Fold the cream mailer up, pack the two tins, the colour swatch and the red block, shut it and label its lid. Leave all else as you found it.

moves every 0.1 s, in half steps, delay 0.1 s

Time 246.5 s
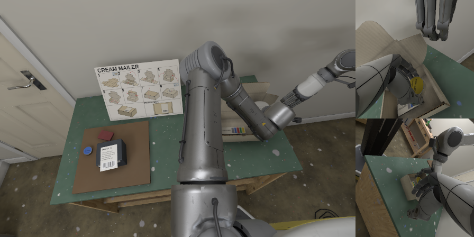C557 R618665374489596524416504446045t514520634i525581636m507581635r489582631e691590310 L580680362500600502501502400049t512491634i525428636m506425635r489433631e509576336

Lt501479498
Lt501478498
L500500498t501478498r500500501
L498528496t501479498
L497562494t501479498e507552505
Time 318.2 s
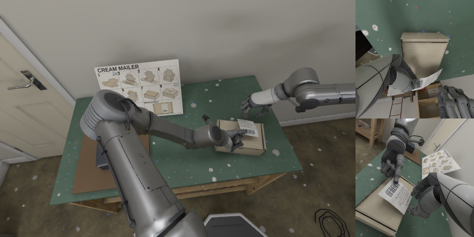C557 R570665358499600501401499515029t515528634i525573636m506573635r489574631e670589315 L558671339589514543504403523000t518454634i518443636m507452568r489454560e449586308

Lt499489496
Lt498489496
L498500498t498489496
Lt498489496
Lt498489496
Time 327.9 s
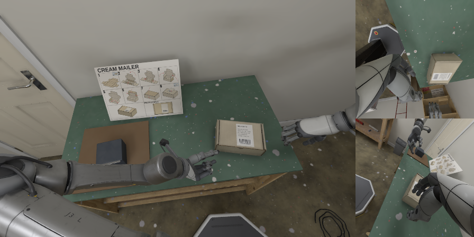C557 R602661322499600501401499515054t513516634i525586635m506586635r489587632e701579282 L521656307589514543504403523031t513482634i516417636m507453580r489457571e415572264

done
